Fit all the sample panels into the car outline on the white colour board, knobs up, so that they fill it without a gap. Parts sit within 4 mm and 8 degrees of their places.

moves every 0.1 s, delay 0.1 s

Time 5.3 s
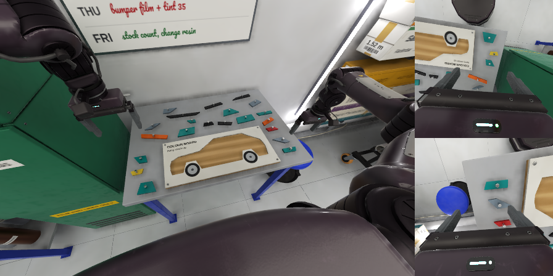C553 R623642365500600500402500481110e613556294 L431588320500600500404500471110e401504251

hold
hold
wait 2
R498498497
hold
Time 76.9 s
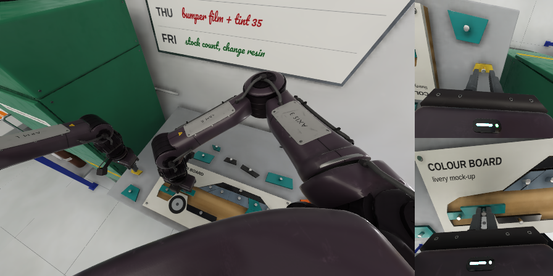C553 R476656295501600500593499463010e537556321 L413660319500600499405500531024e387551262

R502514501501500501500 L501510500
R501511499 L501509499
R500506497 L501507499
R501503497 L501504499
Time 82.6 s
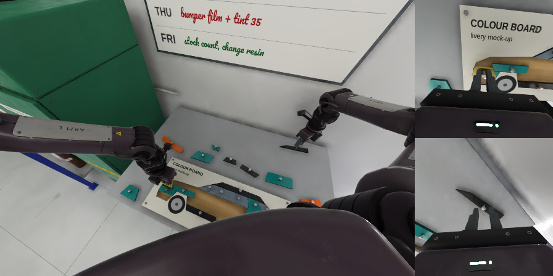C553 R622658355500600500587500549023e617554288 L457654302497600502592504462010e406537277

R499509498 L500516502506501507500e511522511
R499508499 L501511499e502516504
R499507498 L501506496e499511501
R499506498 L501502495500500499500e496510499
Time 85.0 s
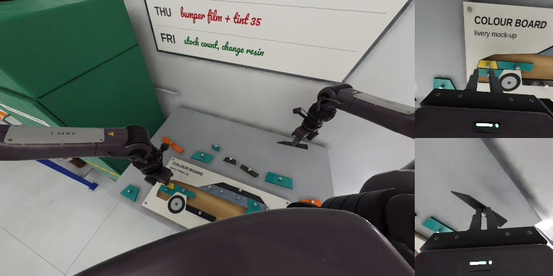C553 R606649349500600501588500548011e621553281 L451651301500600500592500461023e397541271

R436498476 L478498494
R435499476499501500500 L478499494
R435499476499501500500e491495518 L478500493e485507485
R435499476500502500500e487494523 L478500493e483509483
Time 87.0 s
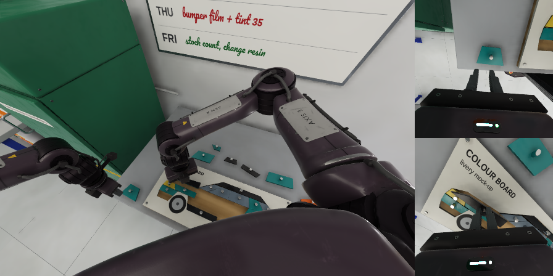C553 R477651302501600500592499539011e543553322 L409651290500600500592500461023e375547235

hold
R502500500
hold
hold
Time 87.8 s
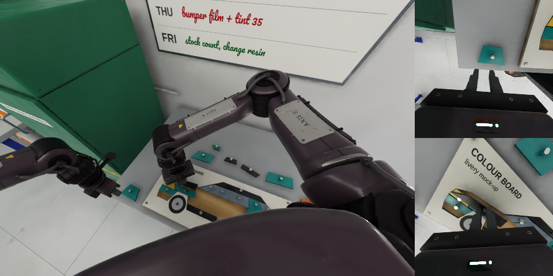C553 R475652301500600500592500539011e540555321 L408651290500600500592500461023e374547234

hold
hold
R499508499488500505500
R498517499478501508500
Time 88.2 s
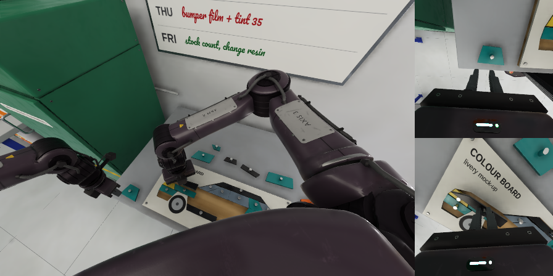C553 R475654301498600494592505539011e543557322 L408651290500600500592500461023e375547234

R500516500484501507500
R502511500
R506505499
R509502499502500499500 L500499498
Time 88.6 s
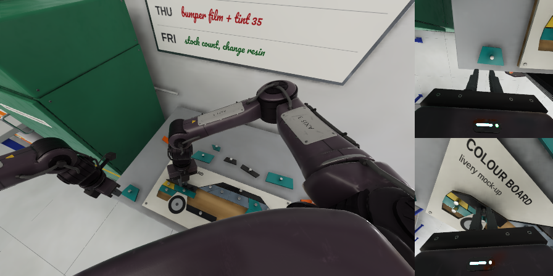C553 R475659301492598480592516537011e548562322 L408651289500600500592500461023e374547233

R504503499511500495500
R497505499520500492500
R495504500516500494500
hold
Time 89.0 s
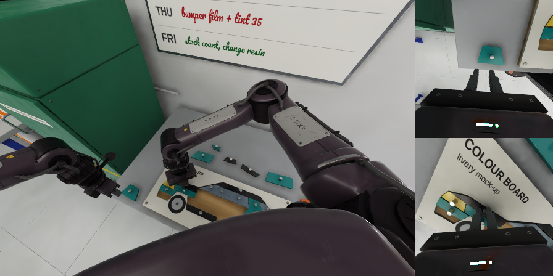C553 R474661301500600500592500539011e539561321 L408651290500600500592500461023e374547234

hold
hold
hold
hold
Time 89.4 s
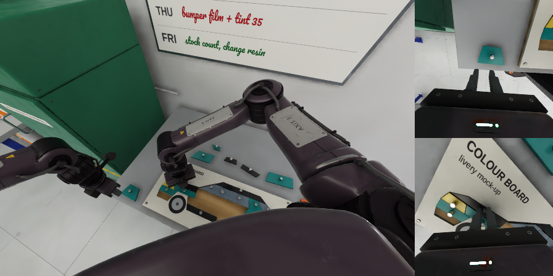C553 R474661301500600500592500539011e538560321 L408651290500600500592500461023e374547234

R500499499500500500513
hold
hold
hold
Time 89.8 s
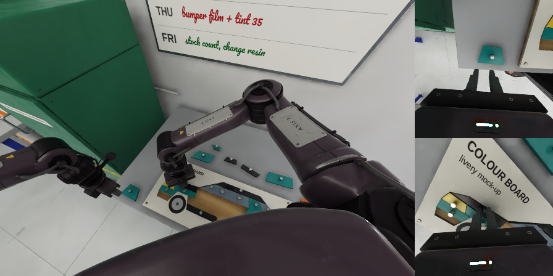C553 R474661301500600500592500539011e539560321 L408651290500600500592500461023e374547234

hold
hold
R501492499 L504499505
R501477499 L510499514500502500500
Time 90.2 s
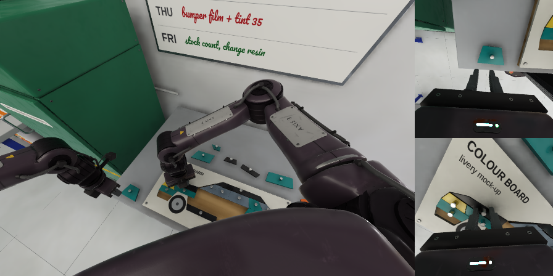C553 R474660301500600500592500539024e539560321 L409651291500600500592500461023e375547235

R506475505500503500500 L519499527500504500500
R513486514500508500500 L528499540500504500500
R521493526500512500500 L534499550500505500500
R530493538500517500500 L537499556500505500500e535499557
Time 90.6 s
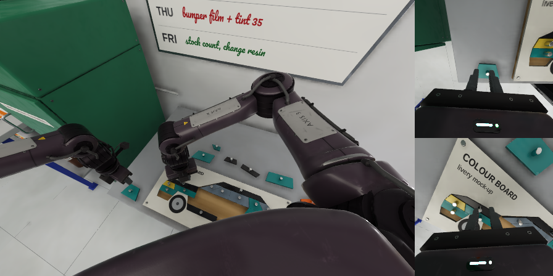C553 R479652308500600500596500528024e546556322 L419651308500600500589500455023e383547254

R536493546500520500500 L538499558500505501500e541500555
R540496550500520500500 L539498558501506501500e549504552
R541499552500519500500 L539499557501506500500e553507546
R541499553500519500500e530497497 L537499557501505500500
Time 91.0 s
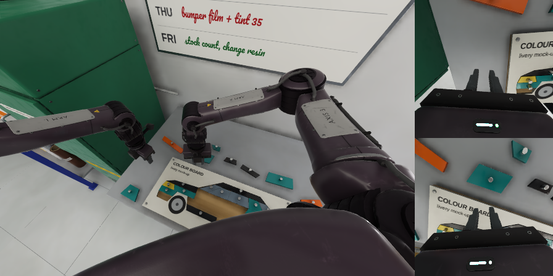C553 R493651326500600500600500502024e559554322 L433651330500600499586500448023e396547271

R539500550500520500500e523497497 L535500555500505500500
R536504546501520499500 L532504549500505500500
R530510537501519499500 L526509540501505500500
R520514526500516500500 L517515528501505500500
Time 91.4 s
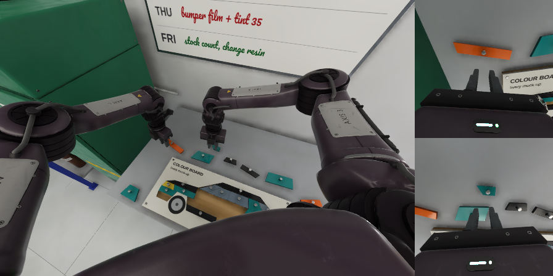C553 R510653350500600500595500469024e571554320 L449653355500600499581499441023e430555288

R511513514500511500500 L509513515
R503506504 L502505504502501500500
R499500499501501500500
hold
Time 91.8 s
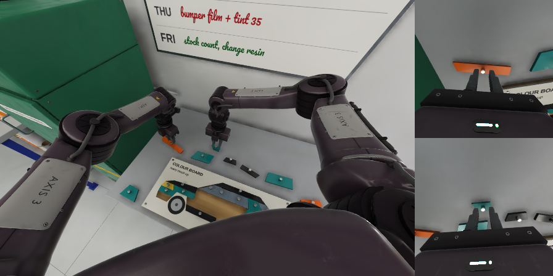C553 R513657354500600500592500460024e571557320 L451657360500600500579500439023e439560289

L499500497
hold
hold
R499508498 L499508496
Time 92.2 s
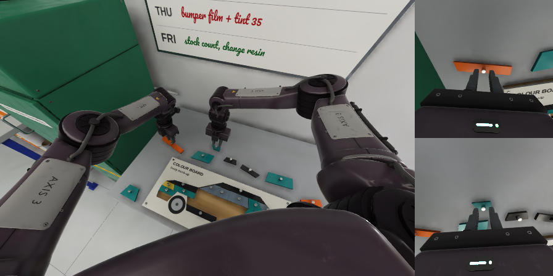C553 R513657354500600500592500460024e572557320 L452657360500600500579500439023e440560289

R499516498 L498516495500501500500
R499516498 L498516495
R499511499 L498511497
R500506499 L500505497
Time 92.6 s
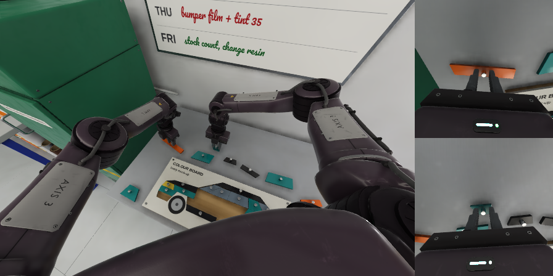C553 R513664354500600500591500460024e570560320 L451664360500600500579500438023e444565289

R500501498 L500501496
hold
hold
hold
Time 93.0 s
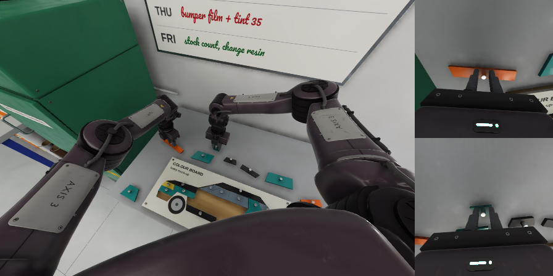C553 R513664354500600500592500460024e570560320 L452664360500600500579500438023e444566289

hold
L498498495
R498499498 L497498493
L497498493
hold
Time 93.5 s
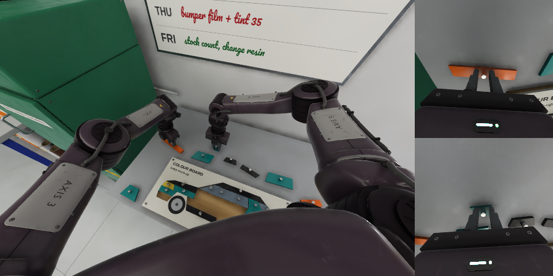C553 R513664354500600500592500460024e570560320 L451664359500600500579500438023e442565289

hold
hold
R500499498500500500476 L500499496500500500476
L499499496
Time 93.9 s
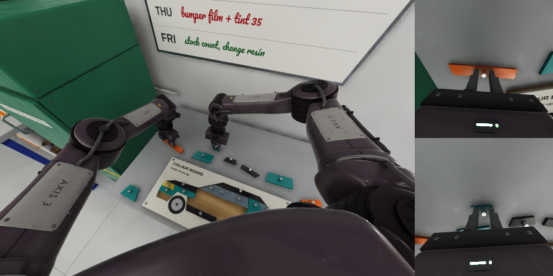C553 R513664354500600500592500460024e570560320 L451664359500600500579500438023e442565289

hold
hold
hold
hold
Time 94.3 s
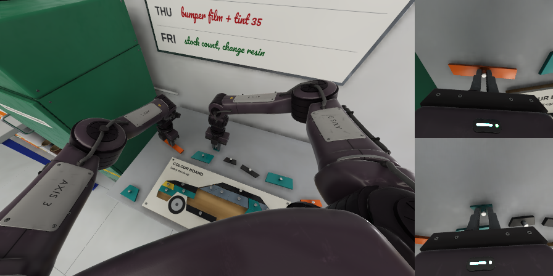C553 R513664353500600500592500460011e570560320 L451664359500600500579500438010e442565289

R500494499 L499494496
R500481499 L499481496
R500470496500499500500 L498470493500498500500
R501468488500496499500 L499469482500494500500
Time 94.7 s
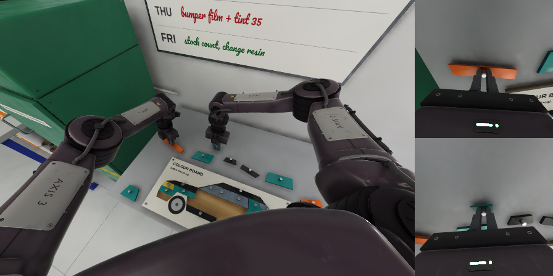C553 R513661353500600500592500460010e571559320 L451661359499600500579500438010e439562289

R503474477500494499500e510484498 L499475468500490499500
R504483467500492500500 L499482456500488499500
R506490459500491500500 L500488447499486500500
R508495453500490500500 L501494439499484500500
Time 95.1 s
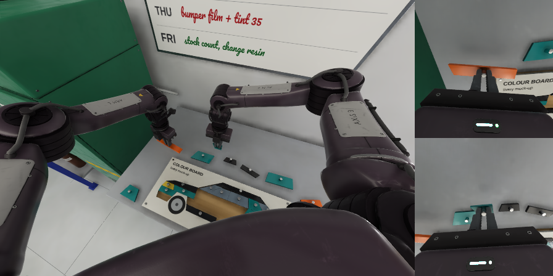C553 R515649343500600500595500470010e580552317 L451649345500600501588500452010e414551283

R510498449500489500500 L501498433499484500500
R509499446499489500500 L500500430499484500500
R508500446499490500500e510501496 L500501431499483500500
R508501451500490500500e507500497 L500502436499483499500
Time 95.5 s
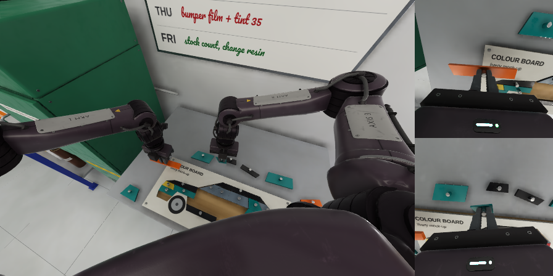C553 R519649321500600500599500485010e587552315 L451648316499600501597501475010e396552272

R507501457500490500500 L500502443499484499500
R506502467499490500500 L500503457499485500500
R504503479499492500500 L500503472499488500500e494501493
R502503490500496500500 L500503486499493500500e499499498
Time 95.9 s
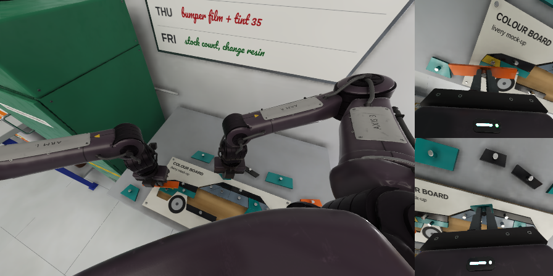C553 R522649305500600500600500500010e590554314 L451649295500600500600500498010e390554265

Le500500500
R500499499
hold
L501499498
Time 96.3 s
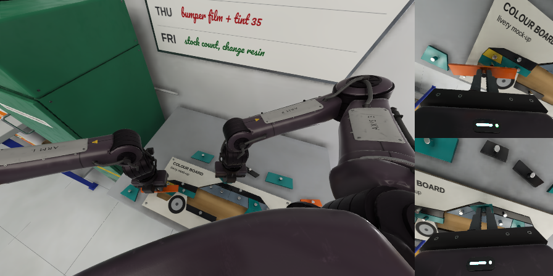C553 R522650303500600500600500502010e589554314 L451650293500600500600500502010e389554264

hold
hold
R501500499
hold
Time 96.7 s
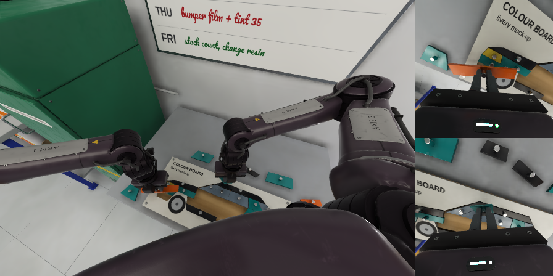C553 R522650303500600500600500502010e589554314 L451650293500600500600500502010e389554265

hold
hold
B498500496
B492498485
B483497469
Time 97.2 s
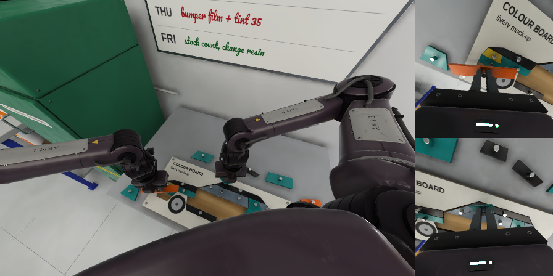C553 R522650303500600500600500502010e591554312 L452650293500600499600500502010e391554265

L502498497 B475495454
L503497496501500501500 B468495442
B464494435
B463494432
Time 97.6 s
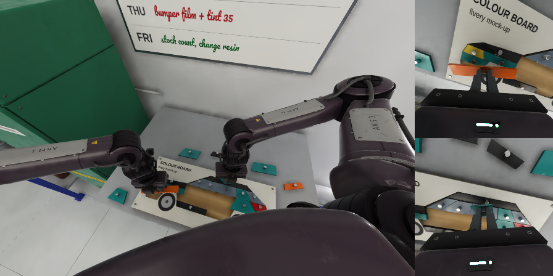C553 R522650302500600500600500502010e593554309 L452650292500600500600500502010e392554265

B464494433
B467495439
B473496449
B480497462
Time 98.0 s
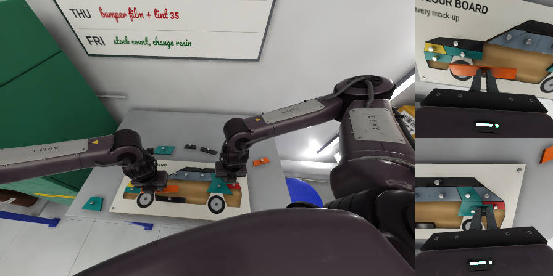C553 R522650303499600500600501502010e591554312 L451650293500600500600500502010e390554266

B488498477
hold
hold
hold
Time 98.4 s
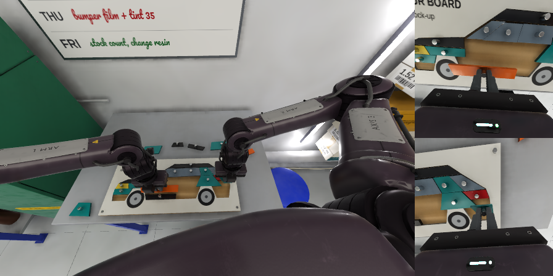C553 R522650304499600500600501502010e588554315 L451650294500600500600500502010e388554266

hold
hold
R501505495498501504500 L503505498507500500500
R499511495495501507500 L504512501513499500500
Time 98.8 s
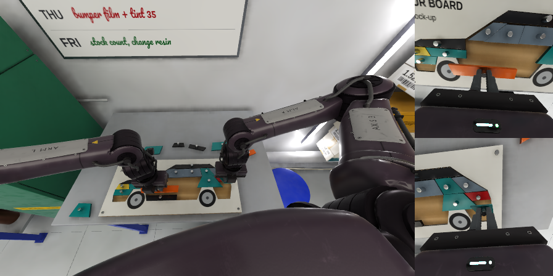C553 R522650303500600500600500502010e590554313 L451650293500600500600500502010e390554264

R499515497493501508500 L503516501515499501500
R500516499494501508500 L501516499514500501500
R501514499496500505500 L500514498509500500500
R500510499 L500510498
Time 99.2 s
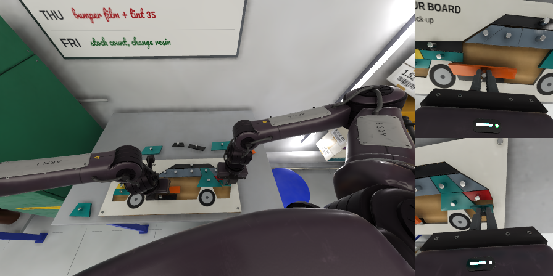C553 R522657302488599491599512500010e598558308 L452657293499598521600501503010e387560261

R501505499 L500505498
R502502500501500499500 L500503496498500500500
R502503500506500493500 L499504498487500500500
R501506499510500487500 L498505499478500499500
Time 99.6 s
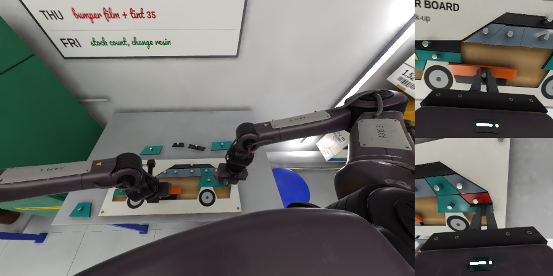C553 R522659302489599492599511500011e595559310 L452660293499598520600500503010e388561263

R501505499508500490500 L498503498483500499500
R501501499
hold
hold
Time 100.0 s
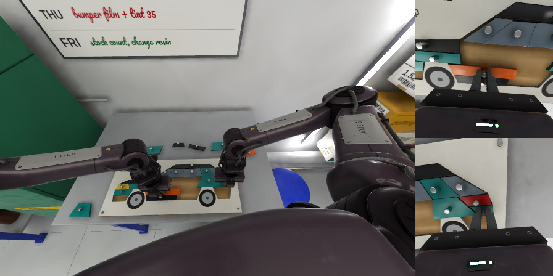C553 R522661302499600501600501501010e589560314 L452661293500600501600500503010e391561265

R501500498500500500513 L501500498499500500513
hold
hold
hold
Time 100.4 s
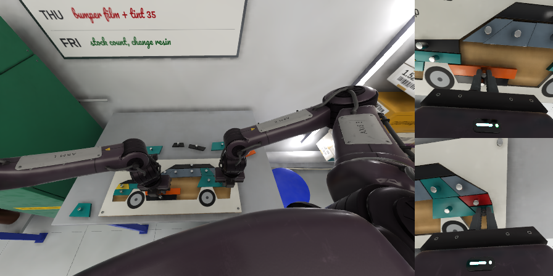C553 R522661302499600501600501501021e589560314 L452661294500600500600500503010e391561266

hold
hold
R499491499 L500491499
R500477499 L500477499
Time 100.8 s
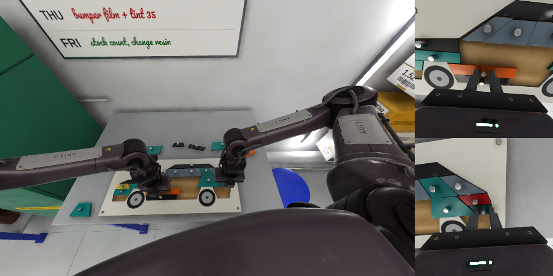C553 R522661302499600501600501501023e588560314 L452661293500600500600500503023e391561266

R504474503 L501474506
R509485510500501500500 L503484516
R516493520500502500500e515491491 L505493531e515492515
R524494531500503499500e522491487 L507493547
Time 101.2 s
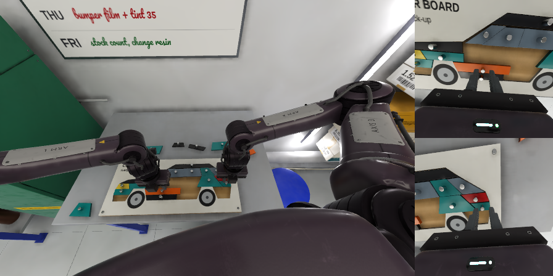C553 R525653306499600501600501500023e594555312 L453653299500600500600500503023e393556269

R530494537500503500500e526492484 L508493558
R534497540500504500500 L509496563e535495529
R535498542500504500500 L510498565e543492530
R535498542500503500500 L509498567e551495529
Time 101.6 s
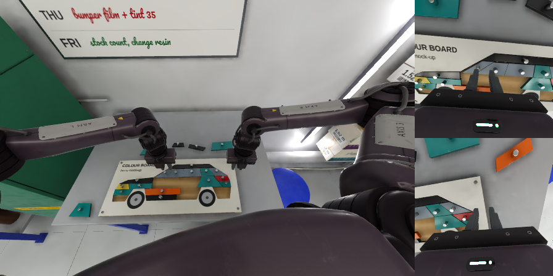C553 R538651322500600501600500494023e604552303 L456651324500600499600500503023e408552280

R532500539500503500500 L508500563
R528503535500503500500 L506504554
R523507529501503499500 L505508544e558513514
R516513521501503499500 L503514532
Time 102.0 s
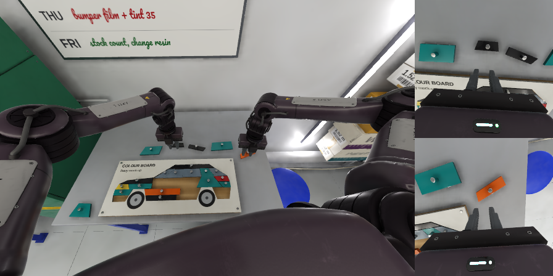C553 R550652338499600500600501490023e607552300 L459652348500600499600500503023e426554288

R510514512 L502514520
R504507504 L500508508
R500501500
hold
